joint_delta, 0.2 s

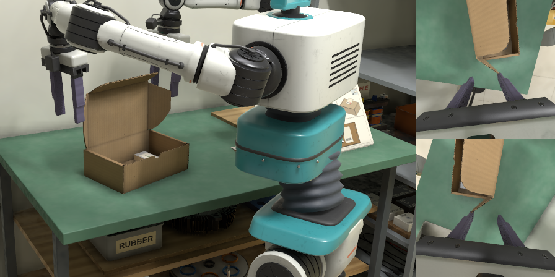R joints 102 36 -98 88 102 -86 -29, 513 -163 189, 2 8 -100, 99 -17 1, 68. L joints 106 25 -108 67 112 -83 -62, 571 165 189, -1 -8 -100, -98 19 0, 68. Torso joints 385. Base. Camera -509 1312 707, 48 -81 -35, -85 -52 4

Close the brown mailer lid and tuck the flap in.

R498486505518500506535499 L504507505544500509540499 B500500500
